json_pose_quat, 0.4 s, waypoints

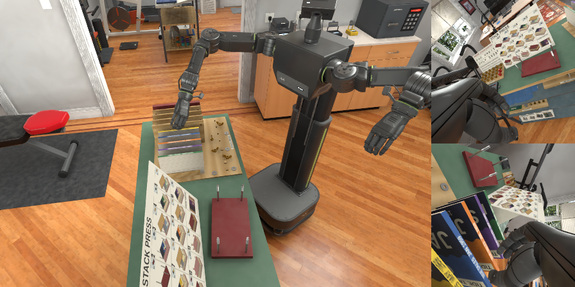R 667 -143 200, 46 -19 -87, 43 90 3, 26, tips 13 20 104, 17 57 105, 3 60 105, -10 60 102, -23 62 92. L 324 495 366, 0 0 -100, -100 0 0, 26, tips 13 -20 105, 18 -58 105, 3 -58 105, -10 -59 102, -23 -61 92. Base. Camera 1044 705 922, -41 -61 -68, -82 57 -2
{"right": {"position": [0.667, -0.143, 0.200], "rotation": [0.254, 0.217, 0.942, -0.043], "gripper": 0.026, "thumb": [0.013, 0.020, 0.104], "index": [0.017, 0.057, 0.105], "middle": [0.003, 0.060, 0.105], "ring": [-0.010, 0.060, 0.102], "little": [-0.023, 0.062, 0.092]}, "left": {"position": [0.324, 0.495, 0.366], "rotation": [0.001, 0.707, -0.707, 0.000], "gripper": 0.026, "thumb": [0.013, -0.020, 0.105], "index": [0.018, -0.058, 0.105], "middle": [0.003, -0.058, 0.105], "ring": [-0.010, -0.059, 0.102], "little": [-0.023, -0.061, 0.092]}, "base": [0.000, 0.000, 0.000]}

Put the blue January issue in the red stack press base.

{"right": {"position": [0.668, -0.142, 0.183], "rotation": [0.254, 0.217, 0.941, -0.042], "gripper": 0.009, "thumb": [0.014, 0.036, 0.101], "index": [0.017, 0.048, 0.104], "middle": [0.003, 0.054, 0.104], "ring": [-0.010, 0.055, 0.102], "little": [-0.023, 0.057, 0.092]}, "left": {"thumb": [0.013, -0.019, 0.105], "ring": [-0.010, -0.060, 0.102]}, "base": [0.000, 0.000, 0.001]}
